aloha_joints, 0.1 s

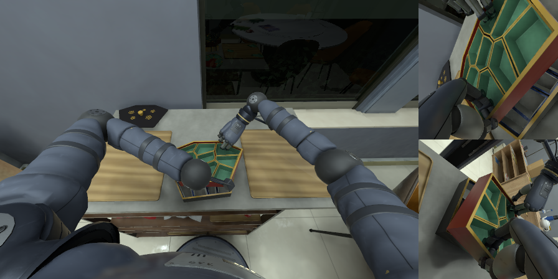R joints 66 8 -69 57 103 -90 -125, 531 41 888, 13 36 -92, -95 32 0, 3, tips 16 37 124, 25 56 125, 8 55 125, -10 42 56, -22 42 51. L joints 71 32 -101 136 45 -115 102, 335 154 888, -22 35 -91, -97 -15 18, 4, tips 15 -36 124, 23 -56 125, 7 -54 125, -10 -43 56, -22 -42 51. Torso joints 712. Base. Head 13 51. Camera 126 19 1418, 62 14 -78, 22 -97 0
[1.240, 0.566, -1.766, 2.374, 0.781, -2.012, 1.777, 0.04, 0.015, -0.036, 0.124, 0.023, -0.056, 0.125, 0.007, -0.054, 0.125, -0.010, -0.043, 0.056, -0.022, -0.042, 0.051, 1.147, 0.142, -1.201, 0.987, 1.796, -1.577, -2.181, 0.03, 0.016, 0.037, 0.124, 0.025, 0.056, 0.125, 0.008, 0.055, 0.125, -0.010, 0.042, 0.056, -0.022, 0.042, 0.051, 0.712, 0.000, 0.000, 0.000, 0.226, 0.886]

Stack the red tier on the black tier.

[1.366, 0.433, -1.918, 2.371, 0.930, -2.012, 2.050, 0.00, 0.013, -0.075, 0.103, 0.019, -0.035, 0.115, 0.005, -0.038, 0.115, -0.011, -0.043, 0.056, -0.022, -0.042, 0.051, 1.139, 0.152, -1.201, 1.043, 1.793, -1.580, -2.231, 0.00, 0.019, 0.074, 0.103, 0.019, 0.036, 0.115, 0.005, 0.037, 0.114, -0.010, 0.042, 0.056, -0.021, 0.041, 0.051, 0.712, 0.000, 0.000, 0.000, 0.224, 0.886]
